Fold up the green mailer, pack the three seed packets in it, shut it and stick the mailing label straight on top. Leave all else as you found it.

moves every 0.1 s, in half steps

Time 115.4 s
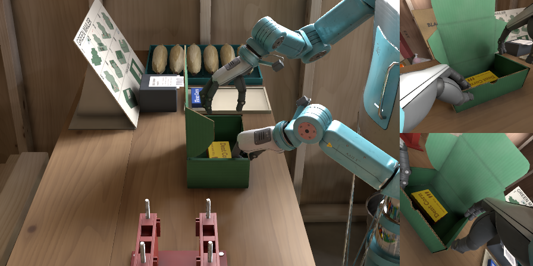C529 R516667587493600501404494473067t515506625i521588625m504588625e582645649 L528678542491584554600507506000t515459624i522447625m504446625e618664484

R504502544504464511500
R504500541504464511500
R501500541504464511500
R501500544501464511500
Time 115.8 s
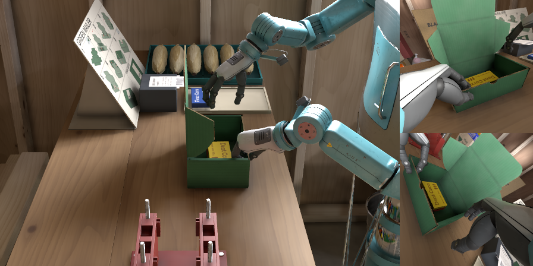C529 R516667596484599502415487449067t515506625i521587625m504588625e588640663 L528678542491584554600507506000t515459624i522447625m504446625e618664484

R501502548501464511500t500501500m500499500
R497502553503466510500
R487502556504466511500
R480502555504464511500t499500500
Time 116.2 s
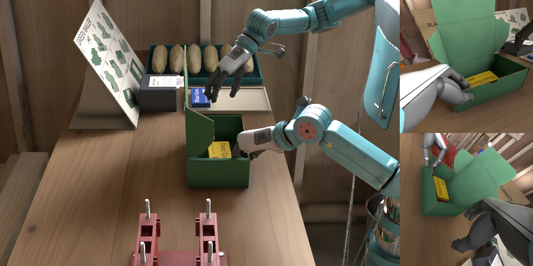C529 R515667605477597499430483431066t515506625i521587625m504587625e593632675 L528678542491584554600507506000t515459624i522447625m504446625e618664484

R474502556501464511500t500501500
R472502556501464511500
R470502555504466511500
R472504552504466511500t500499500
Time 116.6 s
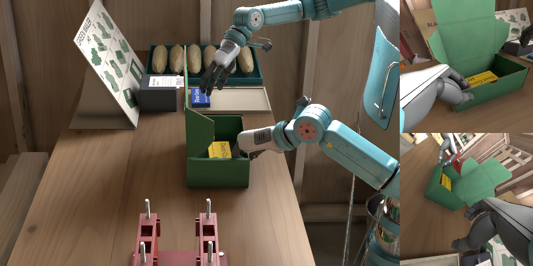C529 R509668618469595494455480413065t515507625i521587625m504587625e594625679 L528678542491584554600507506000t515459624i522447625m504446625e618664485

R475508552503464512500t500504500i500497500m500498500
R477512553503464512500t500499500i500499500m500500501 Lt501476490i498514494m501510495
R477518553503464512500t500500499m500499500
R478522551504464511500t500499500
